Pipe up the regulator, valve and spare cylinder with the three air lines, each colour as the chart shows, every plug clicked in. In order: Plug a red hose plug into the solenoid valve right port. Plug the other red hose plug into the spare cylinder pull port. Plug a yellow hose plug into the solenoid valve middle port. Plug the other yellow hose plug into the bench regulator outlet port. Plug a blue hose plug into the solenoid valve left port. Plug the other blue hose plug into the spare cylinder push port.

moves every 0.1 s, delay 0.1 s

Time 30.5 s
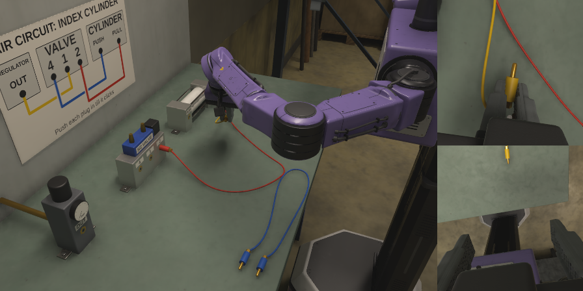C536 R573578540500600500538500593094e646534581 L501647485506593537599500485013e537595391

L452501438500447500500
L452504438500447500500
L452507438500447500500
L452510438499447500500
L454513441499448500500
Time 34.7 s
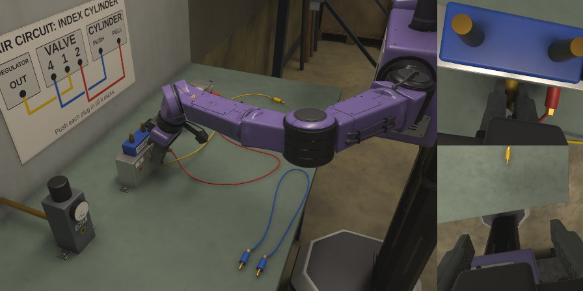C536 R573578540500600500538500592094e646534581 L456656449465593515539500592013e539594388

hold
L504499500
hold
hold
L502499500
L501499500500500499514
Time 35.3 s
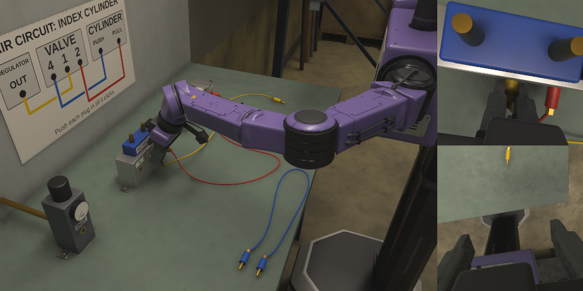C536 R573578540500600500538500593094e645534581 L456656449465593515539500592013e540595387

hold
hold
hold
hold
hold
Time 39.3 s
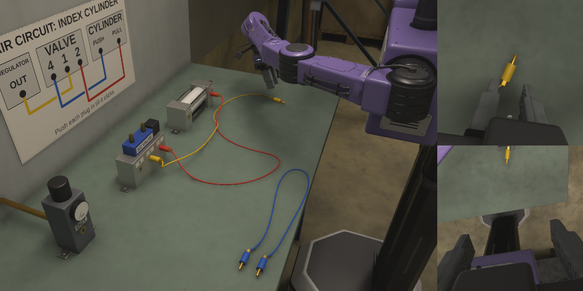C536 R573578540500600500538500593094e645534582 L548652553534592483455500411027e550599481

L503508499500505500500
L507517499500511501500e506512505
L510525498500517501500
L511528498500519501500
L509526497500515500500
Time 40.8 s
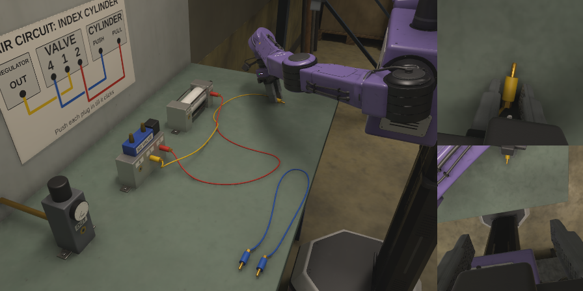C536 R573578540500600500538500593094e645534581 L552666552529593476436500423014e554607484

hold
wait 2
L500487499
L500473499
L500458499
L500451500e494478495
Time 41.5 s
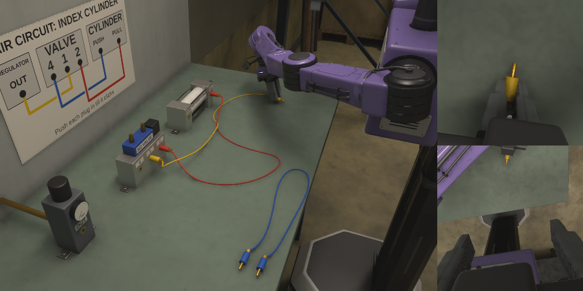C536 R573578540500600500538500593094e645534581 L552663552528593476435500424013e553606483

L500455499
L501465500
L501478500500500500500
hold
hold
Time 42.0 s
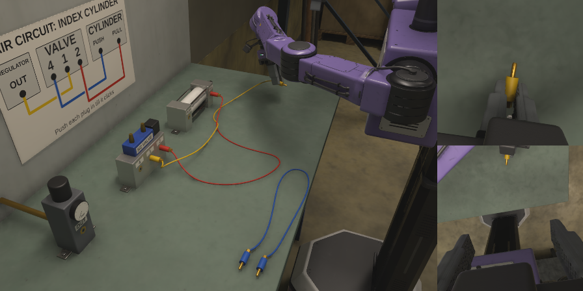C536 R573578540500600500538500593094e646534581 L552647552528593476436500424013e551598482

hold
hold
B500500499
B500500491
B500500475
B500500456
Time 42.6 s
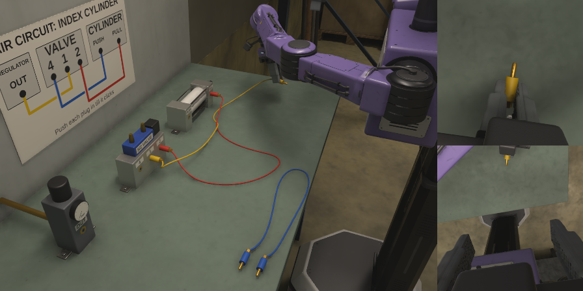C536 R574578540500600500539500592094e648534581 L553647553528593476435500424013e551598485

R502500502 B500500441
L502500502 B500500432
B500500428
B500500431
B499500440
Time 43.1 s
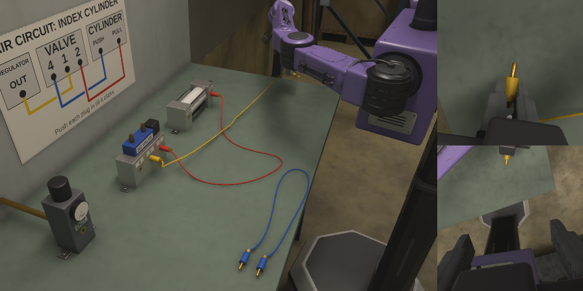C536 R587578552500600500556500583094e666534578 L569647569523593471421500438013e554598500

B499500455
B499500472
L499499499
R498500499
hold
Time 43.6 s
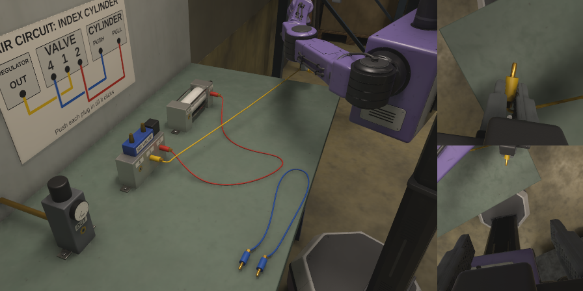C536 R598578559500600500567500574094e680534573 L582647577518593468414500450013e558598512

hold
L501500500
hold
hold
hold
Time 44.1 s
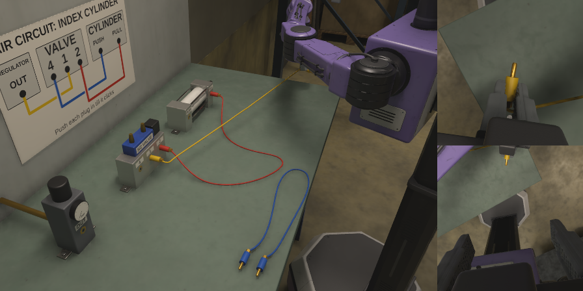C536 R598578558500600500567500575094e680534573 L581647577519593468414500449013e557598512

hold
L493500490500494500500
L484500478500488500500
L471501459500478500500
L460501444500471499500e418503437
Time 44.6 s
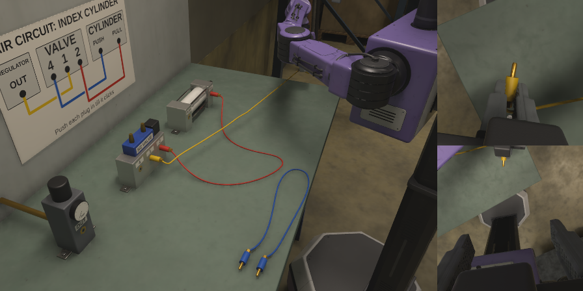C536 R598578558500600500567500574094e680534573 L578647572521593471419500441013e547598506

L453501432500465499500e417505422
L450501427499463499500e426505411
L450501426498461499500e439504406
L450502426498461499500e452503402
L451502426498461499500
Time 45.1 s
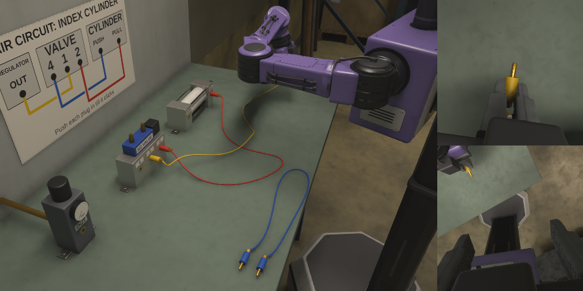C536 R598578558500600500567500575094e680534573 L559648546533593485456501410013e519599474

L450502426499462499500
L450502426499462499500e488497393
Re500500500 L449502426499461499500e501498394
L450502426499461499500e512498397
L449501426499461499500e524496400
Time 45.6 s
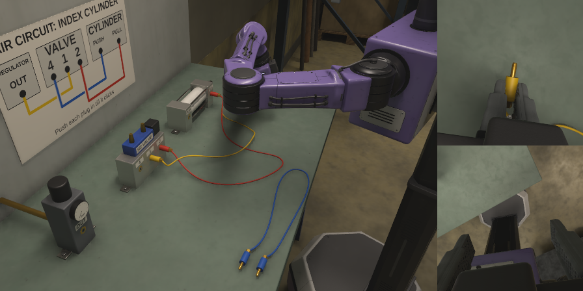C536 R598578558500600500567500574094e680535573 L539648518537593503506501400013e513599433

L449502426499461500500e533494405
L449502426499461500500e542494412
L449503425499460500500
L449503425499460500500
L448502425499460500500
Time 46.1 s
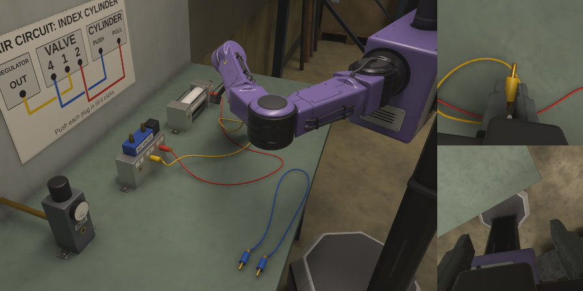C536 R598578558500600500567500575094e680535573 L520649490531593521555500417013e528597399

L447502425499460500500
L447502424499460500500e551494459
L447502424500460500500e548492466
L447502423500459500500
L447502423500459500500
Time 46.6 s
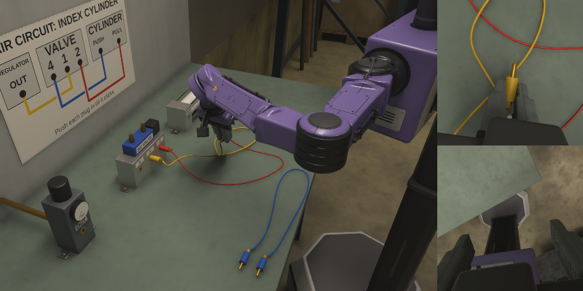C536 R598578558500600500567500574094e680534573 L501650465518593533587500452013e544595384

L447502423499459500500
L447502423499459500500
L447502423499459500500
L446502423499459500500
L446502423500459501500
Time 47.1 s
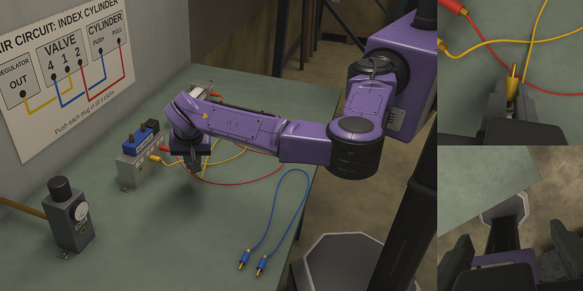C536 R598578558500600500567500574094e680535573 L480651435499593538600499504013e556593378

L446503422499459501500
L446503422499458501500
L446503422499458500500
L445502422499458501500
L446502424499459501500
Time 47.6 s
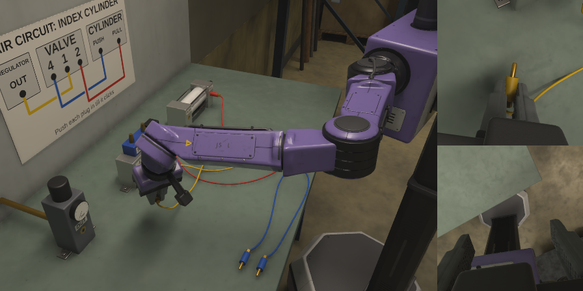C536 R598578558500600500567500575094e680535573 L457652402478593530579499561013e553593380

L449503434499461501500
L454505447499465501500
L461508468499471501500
L468510487499477501500
L479508499499485501500
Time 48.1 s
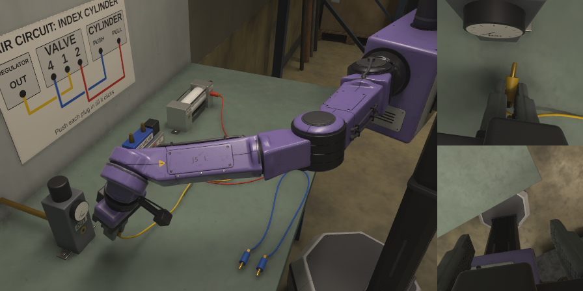C536 R598578558500600500567500575094e680535573 L441654383468593519548499588013e543595385

L488505503
hold
hold
hold
hold
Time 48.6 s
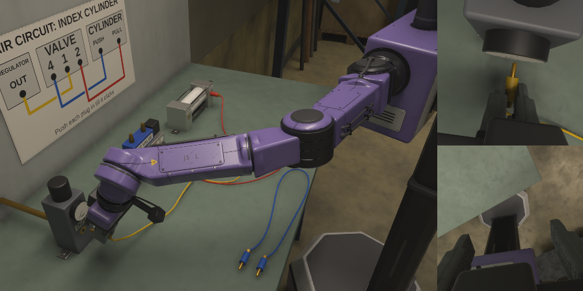C536 R598578558500600500567500575094e680534573 L437656383465593514539500592013e539596389

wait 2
L494499499
L489499498
L486499500
L486500502
L487500504
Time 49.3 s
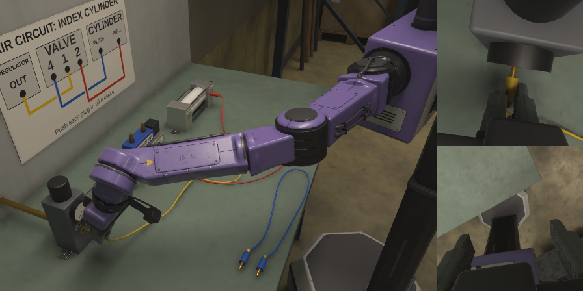C536 R598578558500600500567500574094e680534573 L435655383466593515539500592013e536596391

L488500505
L488500506500500500500
L487500506
L485500507
L485500506
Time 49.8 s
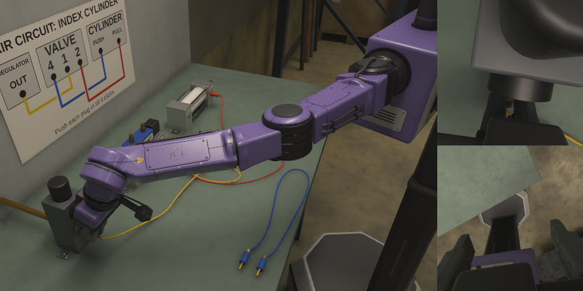C536 R598578558500600500567500575094e679534573 L431655384466593514539500592013e530597397

L486500506
L486501507
hold
R496501501
hold
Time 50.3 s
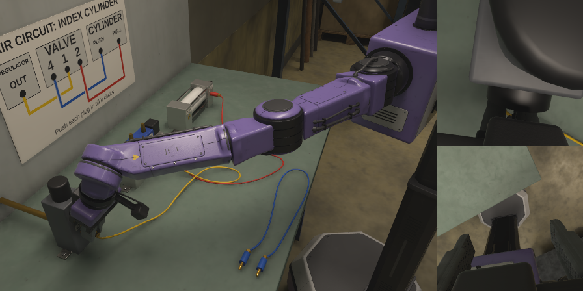C536 R599578558499600500567500575094e679534573 L430655384469594514539500592013e526598402

hold
L495501503
L500501501
R496501501 L502501500
L503500500
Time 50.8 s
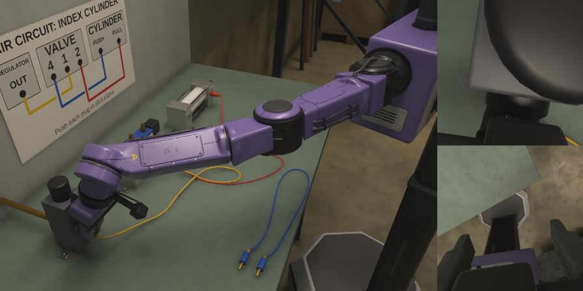C536 R598578558499600500567500575094e680535573 L429655385467594514539500592013e527598401

hold
L503500501
R500500500 L503500500500500500500
hold
hold
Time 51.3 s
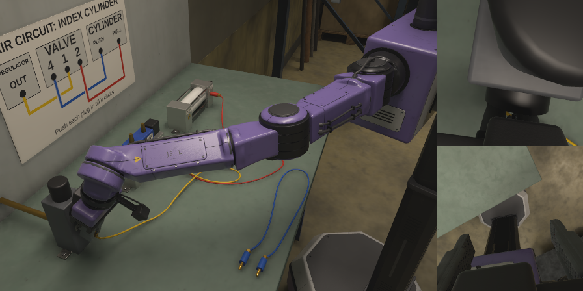C536 R598578558500600500567500574094e680534573 L429655385465593514538500592013e530597397

hold
L502500500
L501500500500501499515
L501500500
L499499502
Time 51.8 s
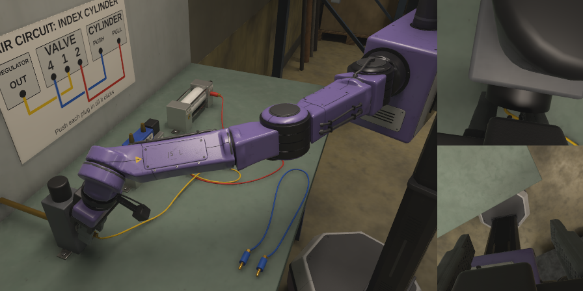C536 R598578558500600500567500574094e680534573 L430656384465593514538500592028e530597397

R500500501 L499500502
hold
hold
hold
hold
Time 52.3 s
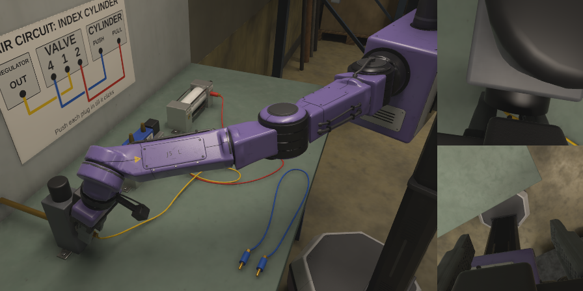C536 R598578558500600500567500575094e679534573 L429656385466593514539500592028e529598398

hold
hold
L506487499
L514475501
L525466516
L535466536
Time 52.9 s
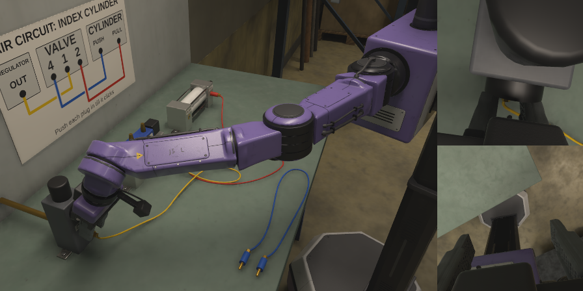C536 R597578558500600500567500575094e679534573 L432650386466593514539500592028e534596393

Re501500500 L541468555e545489464
L545470567
L547471572
L548471574
L548471574
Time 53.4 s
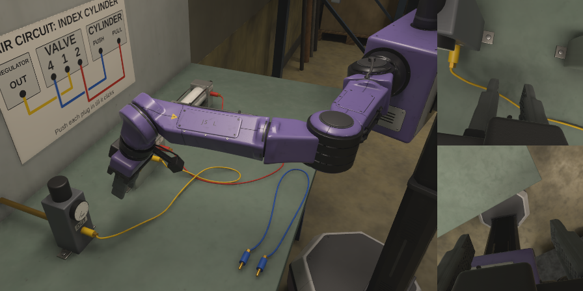C536 R598578558500600500567500574094e679534573 L447640406465593514538501592028e547593382

L548472573
L548472574
L548472574
L548472574
L548472574
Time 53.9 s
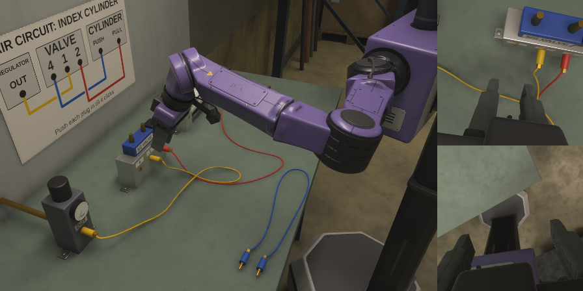C536 R598578558500600500567500574094e679534573 L467627437465593514538501592028e553590380

L548472574
L547472573
L546473572
L544474569
L538478559
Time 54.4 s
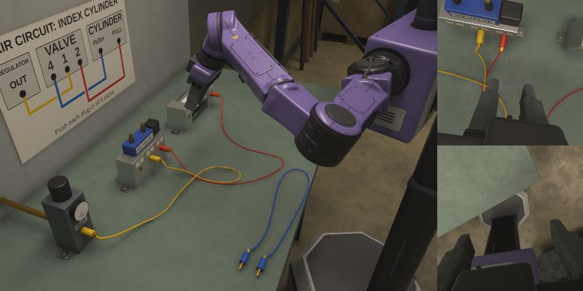C536 R598578558500600500567500575094e679534573 L484617461465593514538501592028e546590384

L531482548
L522488533
L515492522
L510494515
L508495512
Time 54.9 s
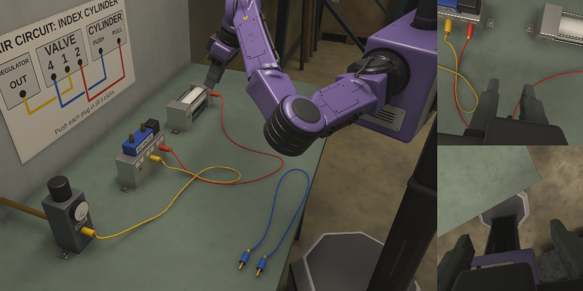C536 R598578558500600500567500575094e680534573 L494612477466593514539500592028e533592394

L505496509
hold
hold
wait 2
B500500502
B500500510
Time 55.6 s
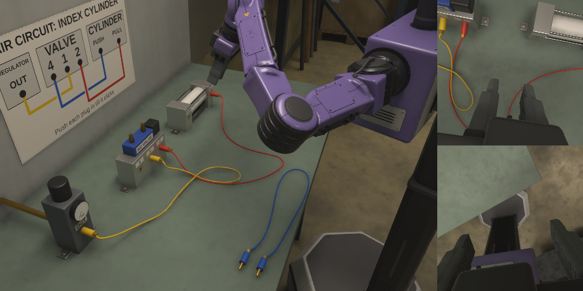C536 R598578558500600500567500575094e679534573 L495610480466593514539500592028e530593397

B500500523
L500500499 B500500538
R499499498 B500500551
L500500497 B500500561
B500500569
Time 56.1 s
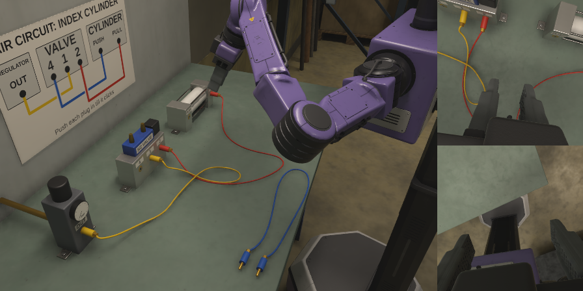C536 R589578553500600500558500582094e666534578 L496610464464593510528500596028e543593383

L501500498500499500500 B500500576
R500500500 B500500581
B500500583
B500500583
B500500580
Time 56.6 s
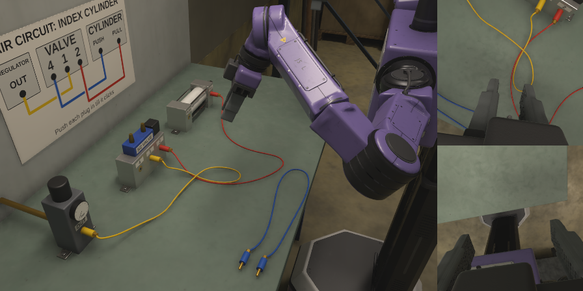C536 R572578538500600500537500593094e644534581 L504610429463593501503500600028e566593364

B500500575
B500500567
B500500558
L500500501 B500500547
L499500501 B500500535
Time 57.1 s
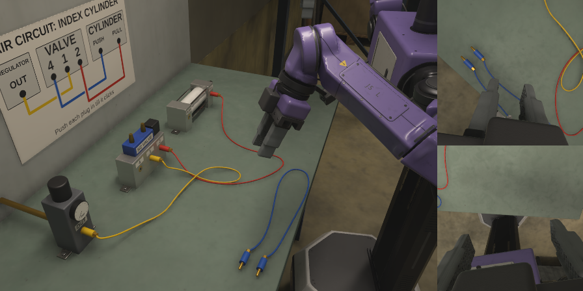C536 R560578520500600500512500599094e618534579 L521610397464593492478500598028e597593349

L499500502 B500500522
hold
R501500502 L499500502500501500500
hold
hold
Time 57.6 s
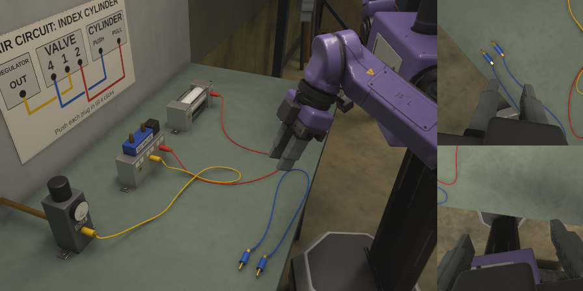C536 R557578514500600500505500600094e612534577 L527611389464593490472500596028e606593346

hold
L500500500
hold
hold
L499511497500494500500
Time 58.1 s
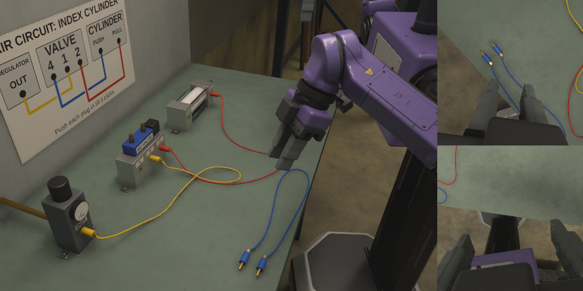C536 R557578514500600500505500600094e612534577 L527611389464593490472500596028e606593347

L499524493500486500500
L497546486500473500500
L496563482500463500500
L495576478500455500500
L495580477499453500500
